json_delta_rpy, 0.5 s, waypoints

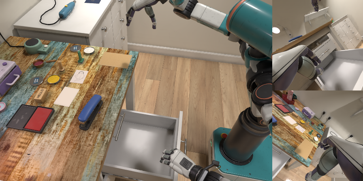R 618 -84 642, 0 0 -100, 100 0 0, 93, tips 15 -10 122, 21 103 119, 4 105 123, -13 105 119, -28 101 98. L 416 301 256, 49 -35 -80, -72 36 -59, 14, tips 15 -33 122, 21 -62 122, 4 -62 123, -12 -63 120, -28 -65 108. Camera 465 730 1119, 14 -66 -73, -98 -21 -1

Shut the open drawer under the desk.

{"right": {"position": {"x": 0.4, "y": 0.0, "z": -0.5}}, "left": {"position": {"x": -117.7, "y": -3.2, "z": -122.2}, "rotation": {"roll": -2.3, "pitch": -9.6, "yaw": 4.2}, "thumb": {"thumb_x": 0.2, "thumb_y": 0.3, "thumb_z": -0.2}, "index": {"index_x": 0.0, "index_y": -0.1, "index_z": 0.0}, "middle": {"middle_x": 0.0, "middle_y": -0.2, "middle_z": 0.1}, "little": {"little_x": 0.0, "little_y": -0.5, "little_z": -0.1}}}
